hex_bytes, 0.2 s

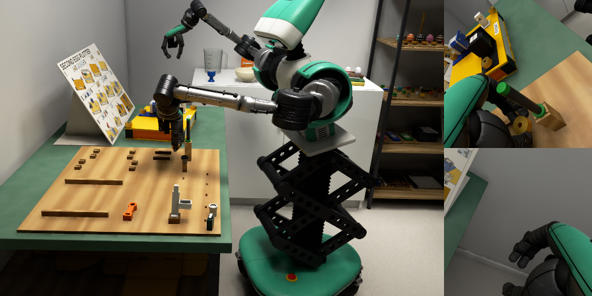R -198 325 1821, 0 100 0, -98 0 18, 26, tips 15 26 124, 24 68 125, 7 67 125, -10 40 66, -22 39 59. L -122 473 1168, 0 100 0, 1 0 -100, 17, tips 15 -30 124, 24 -61 125, 6 -62 126, -10 -42 56, -22 -41 51. Base. Camera 1378, 1 38 92, 100 -3 0

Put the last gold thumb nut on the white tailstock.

800800800800800800B998008008008008008008008008008008008008008008007FD7B96748028027D3FA4800800800800800800800800800800800800800800800800800800
